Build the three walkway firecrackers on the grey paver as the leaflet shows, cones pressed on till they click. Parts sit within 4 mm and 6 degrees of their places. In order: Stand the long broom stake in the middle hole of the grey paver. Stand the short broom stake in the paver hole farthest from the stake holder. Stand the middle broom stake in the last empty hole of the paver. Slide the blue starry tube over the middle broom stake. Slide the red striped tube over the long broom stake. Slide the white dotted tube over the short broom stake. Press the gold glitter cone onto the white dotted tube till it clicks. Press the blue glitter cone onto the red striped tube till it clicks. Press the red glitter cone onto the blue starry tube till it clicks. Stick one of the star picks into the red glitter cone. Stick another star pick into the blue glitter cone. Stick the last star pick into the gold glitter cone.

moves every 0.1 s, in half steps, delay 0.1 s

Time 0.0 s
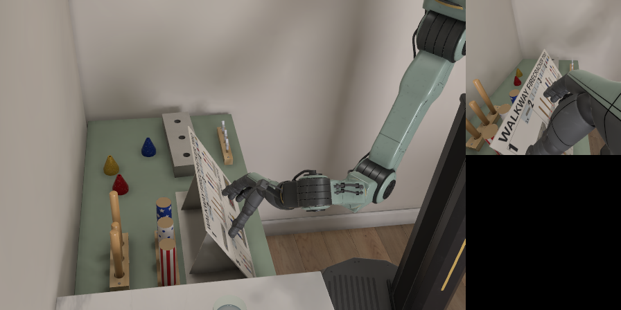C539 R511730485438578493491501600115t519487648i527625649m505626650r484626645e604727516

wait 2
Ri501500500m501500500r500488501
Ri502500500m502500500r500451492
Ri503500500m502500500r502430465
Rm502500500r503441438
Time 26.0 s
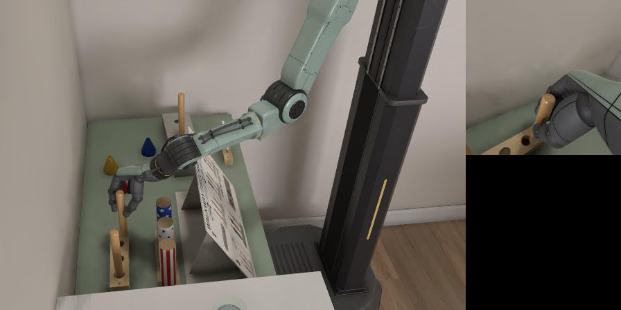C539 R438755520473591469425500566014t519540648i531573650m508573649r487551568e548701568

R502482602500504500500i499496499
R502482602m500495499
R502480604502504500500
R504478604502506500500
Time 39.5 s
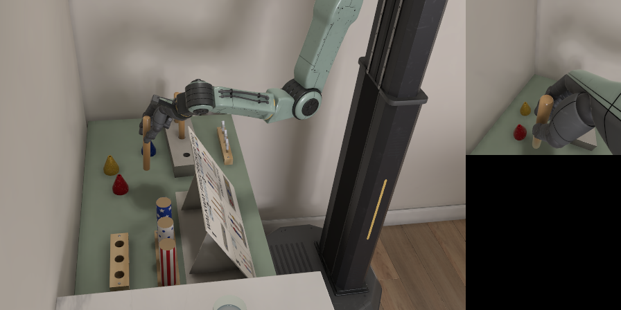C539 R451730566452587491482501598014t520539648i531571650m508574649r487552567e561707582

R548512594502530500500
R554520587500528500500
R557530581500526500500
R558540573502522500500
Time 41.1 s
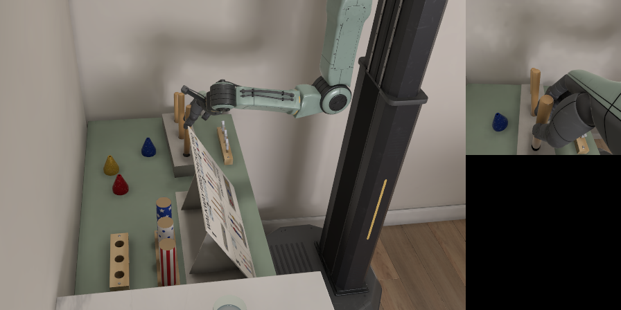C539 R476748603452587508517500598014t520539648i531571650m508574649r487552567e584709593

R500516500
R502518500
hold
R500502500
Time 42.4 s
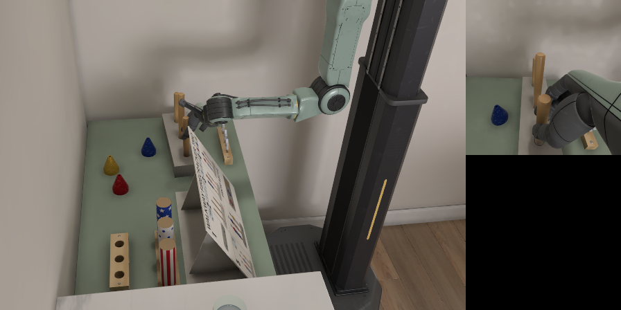C539 R475760604452587508518500598016t520538649i531572650m508575649r487552567e583709593

Ri500501500m500501500
Rt500499500i500501500m500501500
Rt500497500i500503500m500504500
Rt500493500i500508500m500508500r500499503
Ri500508500m500506500r500499506
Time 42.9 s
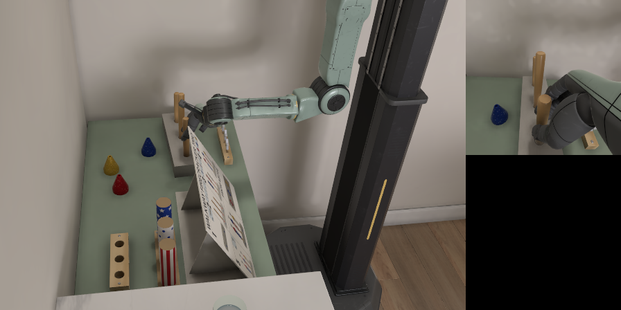C539 R475760604452587508518500598021t519536648i531574650m509578649r487552567e583709593

Rm500503501r500499507
Rm500499501r500499507
R502490500r500499506
R502472500m500499500r500498505
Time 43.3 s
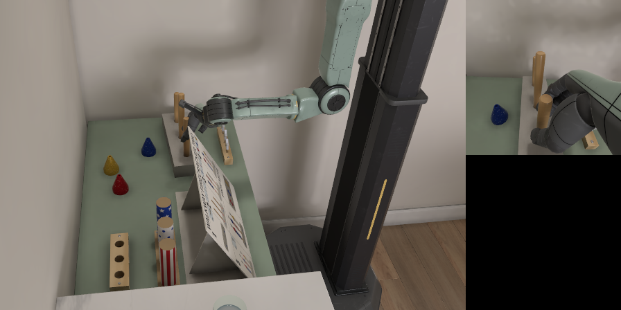C539 R475759604452587508518500598032t519531648i531581650m509582650r487550577e583709593

R500450500
R498426500
R500424500t500497500i500503500m500504500
R500440500t500493500i500507500m500507500
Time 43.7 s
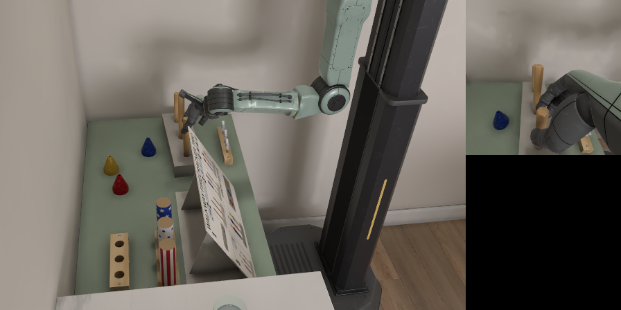C539 R475745604452587508517501598033t519530648i531582650m509582650r487548580e582709592

R496460499502496500500t500491500i500509500m500510500
R492476497502488500500t500493500i500507500
R491480496500480500500
R487478494500472500500
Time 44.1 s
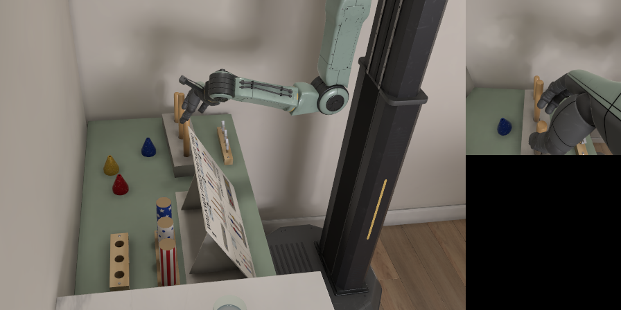C539 R474739603452587506511500599050t519522648i531591650m509592650r487548580e583709593

R484478489500466500500
R480476484500462500500
R479476482500462500500
R480476478500464500500
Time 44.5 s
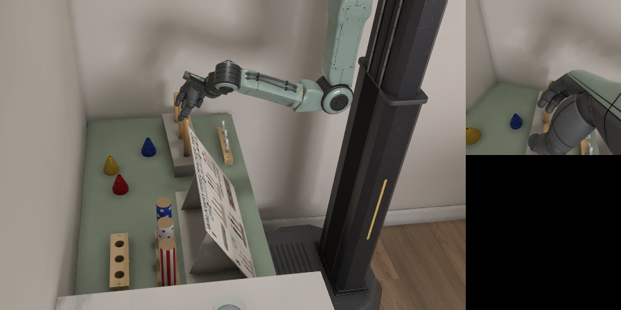C539 R469733599453588491481500598052t519521648i531592650m509592650r487548580e586709593

R478478474500464500500
R477478470500462500500
R477478468500462500500
R478480462500464502500
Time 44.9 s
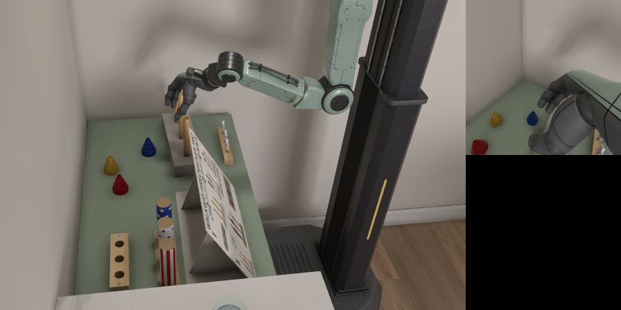C539 R465728592458588478454500589052t519521648i531592650m509592650r487548580e586709593

R479482456500464502500
R478484451500462500500
R479486446500462500500
R480490440498464500500
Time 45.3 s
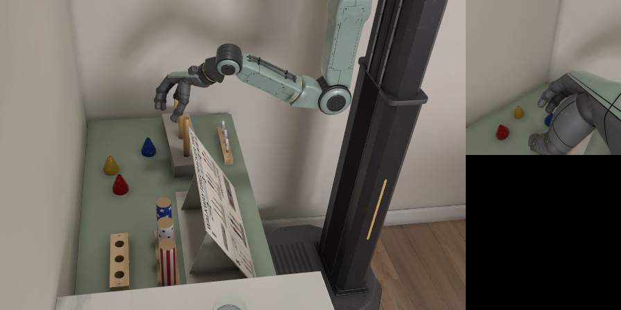C539 R460724581466588468431499572052t519521648i531592650m509592650r487548580e582709592

R483496436498464500500
R486500432500462500500
R488506431500462500500
R490508429498464500500
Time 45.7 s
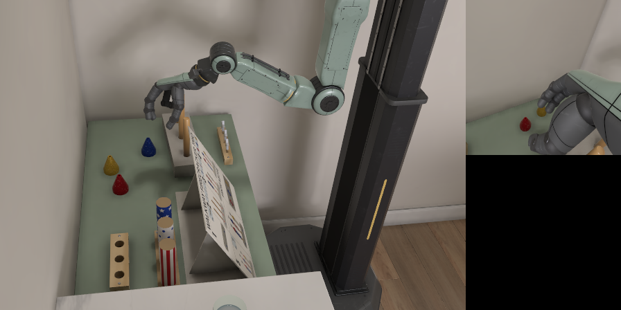C539 R457724565477588460413500550052t519521648i531592650m509592650r487548580e577709591

R494514430498464500500
R496518432500462500500
R499522437500462500500
R501524439498462500500
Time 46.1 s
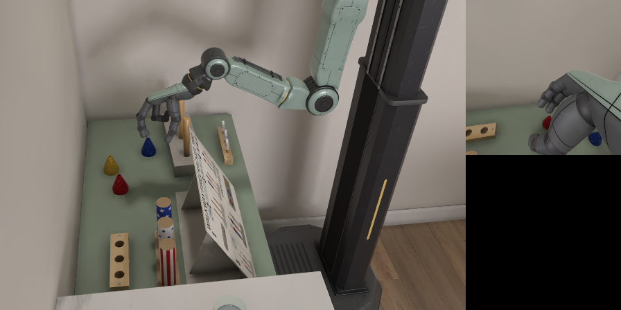C539 R457728550489589455403500523052t519521648i531592650m509592650r487548580e573709590

R502526441498464500500
R504528444500464500500
R505530448500462500500
R504528452498462500500
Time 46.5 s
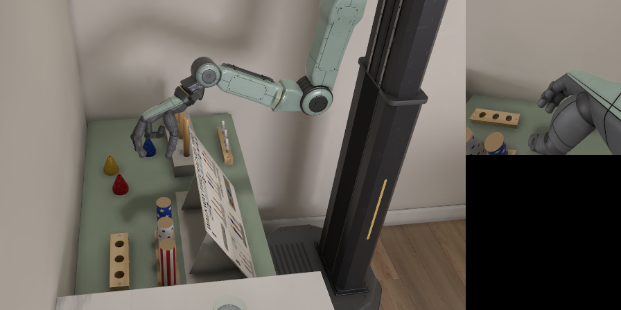C539 R458734537502589454400500494052t519521648i531592650m509592650r487548580e568708589

R504530456498464500500
R505532458500464500500
R507532461500464498500
R507532463500464498500
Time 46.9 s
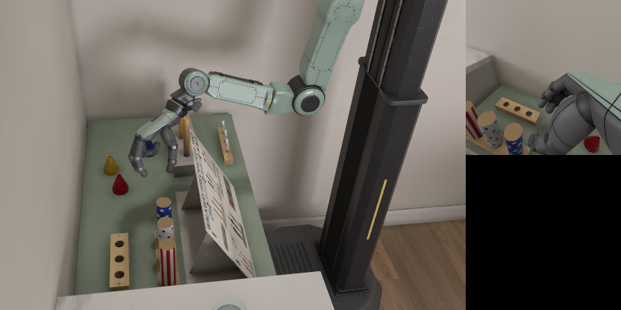C539 R460741528516589457406500466052t519521648i531592650m509592650r487548580e561707587

R508530465500464500500
R508530469500466500500
R506526477500470500500
R505520485500478500500
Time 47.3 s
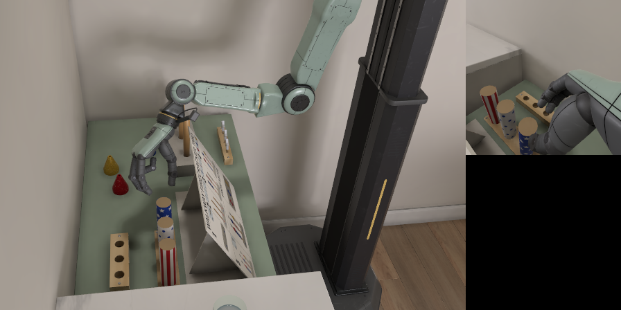C539 R462747522525589462416500445052t519521648i531592650m509592650r487548580e553705585

R502514490500488500500
hold
R500500500
hold
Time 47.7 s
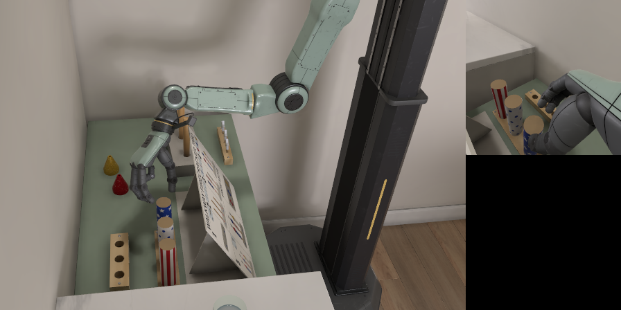C539 R463749520528589464421500438052t519521648i531592650m509592650r487548580e551705584

hold
R507510493
R512522488t500503500i500498500m500498500
R512536490t500506500i500495500m500495500
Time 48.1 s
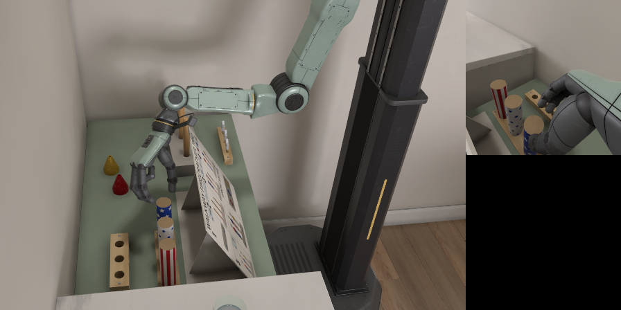C539 R464751519528589464421500439052t519521648i531592650m509592650r487548580e552705584

R507544493m500495500
R505540497t500504500i500495500m500495500
R500526500t500503500i500495500m500495500
R500512500t500503500i500495500m500495500
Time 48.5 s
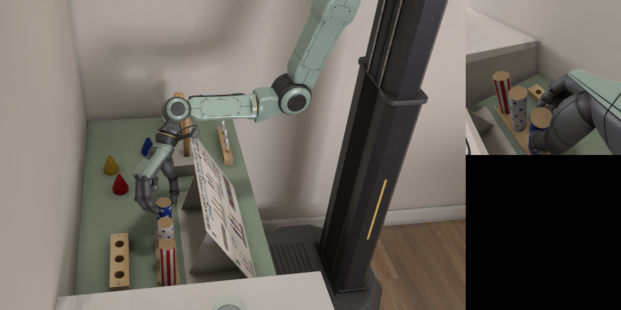C539 R465759518528589464421500439039t519527649i531585650m509585650r487548580e552705584

Rt500503500i500495500m500495500
Rt500501500i500499500m500499500
Rt500506499i499499499m499498499r500501498
Rt501510498i499497499m499497498r500500496
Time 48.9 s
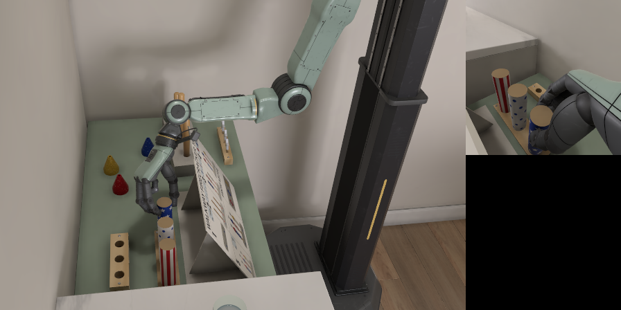C539 R465760518528589464421500439037t519527649i531583650m509583650r487548580e553705584

Rt501510498i499496499m500496498
Rt501510498i500495499m500495498r500500496
Rm500495499r500500497
R500498500t500509498r500500497
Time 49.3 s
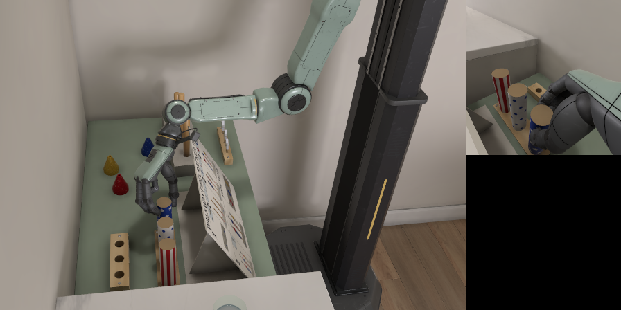C539 R465760518528589464421500439035t520529648i531583650m508583649r487548574e553705584

R500484500i499495499r500501497
R500470500
R499466504r500501497
R498468510
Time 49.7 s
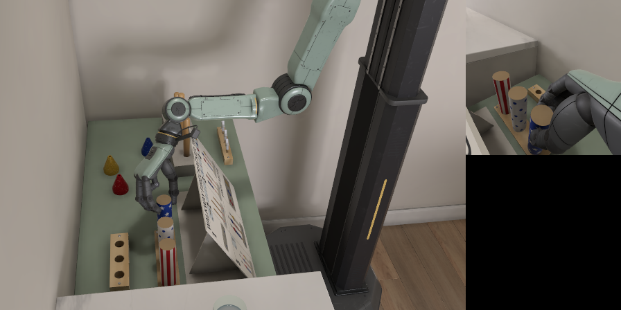C539 R465756518528589464421500439035t519529648i531582650m508583650r487549571e553705584

R493464527500504500500r500501497
R490456545500510500500
R489446563500514500500
R491440576500516500500r500501499
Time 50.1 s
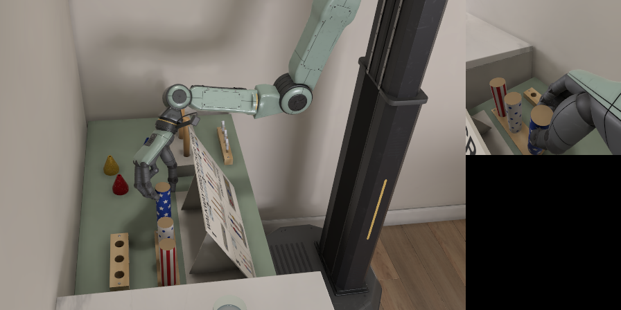C539 R463747525526589462418500443035t519529648i531582650m508583650r487550568e555706587

R492438582500520500500
R494436582500522498500
R497438585500524498500
R501440586500528498500
